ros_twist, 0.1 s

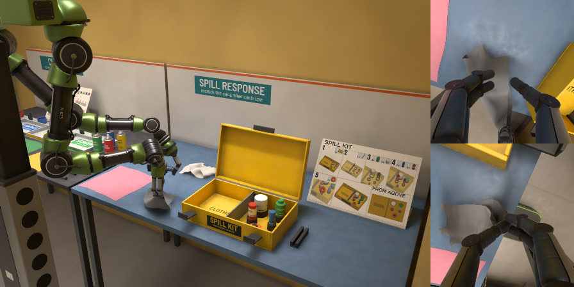R 346 -321 936, 0 0 -100, -91 -42 0, 0, tips 0 3 142, 12 13 146, -12 16 145. L 495 -249 954, 1 0 -100, 31 -95 0, 26, tips 0 22 145, 12 -21 146, -12 -21 147. Base. Camera -718 -1298 1736, 78 51 -38, 54 -84 -1

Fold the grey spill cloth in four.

right_twist: {linear: {x: -0.003, y: 0.001, z: -0.119}, angular: {x: 0.00, y: 0.00, z: 0.00}}
right_gripper: {position: 0.000}
right_thumb: {thumb_x: 0.000, thumb_y: 0.000, thumb_z: 0.000}
right_index: {index_x: 0.000, index_y: 0.000, index_z: 0.000}
right_middle: {middle_x: 0.000, middle_y: 0.000, middle_z: 0.000}
left_twist: {linear: {x: -0.002, y: 0.000, z: -0.128}, angular: {x: 0.00, y: 0.00, z: 0.00}}
left_gripper: {position: 0.026}
left_thumb: {thumb_x: 0.000, thumb_y: 0.000, thumb_z: 0.000}
left_index: {index_x: 0.000, index_y: 0.000, index_z: 0.000}
left_middle: {middle_x: 0.000, middle_y: 0.000, middle_z: 0.000}
cmd_vel: {linear: {x: 0.000, y: 0.000}, angular: {z: 0.00}}
